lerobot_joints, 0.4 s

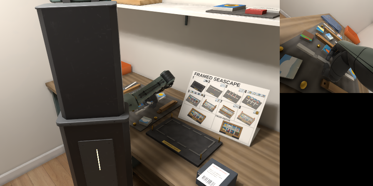R joints 61 4 103 39 -111 -89, 357 -256 45, 0 0 -100, 75 66 0, 2, tips 22 40 128, 24 68 131, 8 53 76, -13 51 68. Torso joints 699. Base. Camera -825 -137 782, 88 -5 -47, -7 -100 -3
{"j1.pos": 60.6, "j2.pos": 4.0, "j3.pos": 103.3, "j4.pos": 39.0, "j5.pos": -110.9, "j6.pos": -89.0, "grip.pos": 2, "thumb_x.pos": 21.9, "thumb_y.pos": 39.9, "thumb_z.pos": 128.2, "index_x.pos": 24.4, "index_y.pos": 68.2, "index_z.pos": 130.7, "middle_x.pos": 8.2, "middle_y.pos": 53.5, "middle_z.pos": 76.0, "ring_x.pos": -13.4, "ring_y.pos": 50.6, "ring_z.pos": 68.2, "t1.pos": 698.6, "forward.pos": 0.0, "left.pos": 0.0, "turn_left.pos": 0.0}

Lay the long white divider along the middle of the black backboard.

{"j1.pos": 68.0, "j2.pos": -0.2, "j3.pos": 114.2, "j4.pos": 40.3, "j5.pos": -112.9, "j6.pos": -80.5, "grip.pos": 0, "thumb_x.pos": 22.9, "thumb_y.pos": 45.0, "thumb_z.pos": 126.4, "index_x.pos": 25.5, "index_y.pos": 62.8, "index_z.pos": 128.0, "middle_x.pos": 8.2, "middle_y.pos": 53.0, "middle_z.pos": 76.5, "ring_x.pos": -13.4, "ring_y.pos": 51.5, "ring_z.pos": 67.4, "t1.pos": 698.6, "forward.pos": -0.3, "left.pos": 0.0, "turn_left.pos": 0.0}
